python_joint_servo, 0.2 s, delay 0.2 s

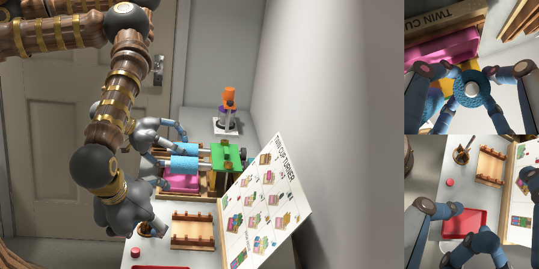R joints -14 103 110 115 -81 -99 -69, 592 -415 174, 29 50 -82, 86 -50 0, 45, tips 0 -32 179, 109 0 179, 0 32 179, 26 0 113. L joints 11 104 -142 126 -155 91 -97, 670 101 102, 86 17 -48, -36 87 -33, 53, tips 0 36 177, 36 0 177, 0 -37 177, -37 0 177. Torso joints 357. Base. Camera 645 -1269 826, 7 90 -43, 100 -3 9
right.servo_j([-0.242, 1.796, 1.928, 2.001, -1.408, -1.729, -1.211])
right.gripper.move(0.045)
right.move_thumb(0.000, -0.032, 0.179)
right.move_index(0.109, 0.000, 0.179)
right.move_middle(0.000, 0.032, 0.179)
right.move_ring(0.026, 0.000, 0.113)
left.servo_j([0.184, 1.816, -2.470, 2.207, -2.697, 1.587, -1.701])
left.gripper.move(0.053)
left.move_thumb(0.000, 0.036, 0.177)
left.move_index(0.036, 0.000, 0.177)
left.move_middle(0.000, -0.037, 0.177)
left.move_ring(-0.037, 0.000, 0.177)
torso.move(0.357)
base.move(0.000, 0.000, 0.000)

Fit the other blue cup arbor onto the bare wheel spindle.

right.servo_j([-0.242, 1.797, 1.927, 2.003, -1.409, -1.730, -1.212])
left.servo_j([0.182, 1.815, -2.472, 2.220, -2.698, 1.603, -1.692])
left.gripper.move(0.039)
left.move_thumb(0.000, 0.016, 0.168)
left.move_index(0.007, 0.003, 0.163)
left.move_middle(-0.005, -0.003, 0.159)
left.move_ring(-0.004, -0.005, 0.159)
